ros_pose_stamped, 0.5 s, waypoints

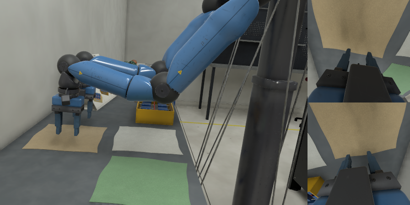R 609 -89 863, 4 0 -100, 100 3 4, 50. L 605 105 863, 3 0 -100, -100 -3 -3, 50. Base. Camera 331 923 1193, -2 -97 -25, -100 0 7
right_pose: {position: {x: 0.6091, y: -0.0886, z: 0.8632}, orientation: {x: 0.696, y: 0.718, z: 0.012, w: 0.014}}
right_gripper: {position: 0.0497}
left_pose: {position: {x: 0.6050, y: 0.1052, z: 0.8632}, orientation: {x: -0.717, y: 0.697, z: -0.010, w: 0.013}}
left_gripper: {position: 0.0497}
base: {forward: 0.0000, left: 0.0000, turn_left: 0.000}

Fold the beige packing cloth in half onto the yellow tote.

right_pose: {position: {x: 0.6345, y: -0.0852, z: 0.8206}, orientation: {x: 0.694, y: 0.720, z: 0.000, w: 0.001}}
left_pose: {position: {x: 0.6278, y: 0.1045, z: 0.8210}, orientation: {x: -0.721, y: 0.693, z: 0.000, w: 0.002}}
base: {forward: 0.0000, left: 0.0001, turn_left: 0.000}
